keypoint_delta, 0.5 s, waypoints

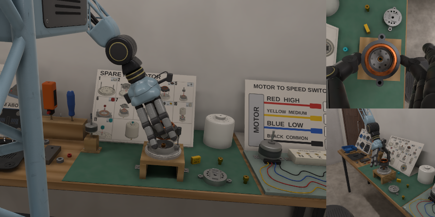R 24 345 850, 51 86 -1, -2 0 -100, 75, tips 0 -50 176, 30 94 177, 0 48 178, -30 102 174. Base. Camera 1285, 2 32 95, 100 -6 0

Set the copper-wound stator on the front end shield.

R499510499501500487501500515t500532493i500500500m500454487r500507496 B500500500
